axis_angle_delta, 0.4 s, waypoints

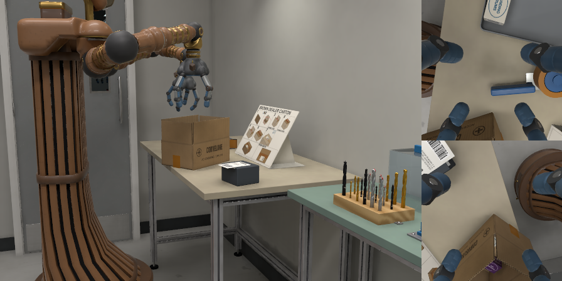R 479 -363 329, 0 0 -100, -61 80 0, 132, tips 0 -76 179, 75 0 179, 0 76 179, -75 0 179. L 483 309 262, -11 27 -96, 37 90 21, 98, tips 0 59 179, 58 0 179, 0 -58 179, -59 0 179. Base. Camera 285 -2208 467, 14 98 -16, 99 -14 0

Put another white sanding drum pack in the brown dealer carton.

right position: 0.0 0.0 0.0; rotation: -0.99 -0.13 0.00 0.1; gripper: 13.1; thumb: 0.0 0.0 0.0; index: 0.0 0.0 0.0; middle: 0.0 0.0 0.0; ring: -0.1 0.0 0.0
left position: -3.4 12.9 -7.3; rotation: 0.18 0.09 -0.98 9.4; gripper: 9.7; thumb: 0.0 0.0 0.0; index: 0.0 0.0 0.0; middle: 0.0 0.0 0.0; ring: 0.0 0.0 0.0
base: 0.0 0.0 0.0
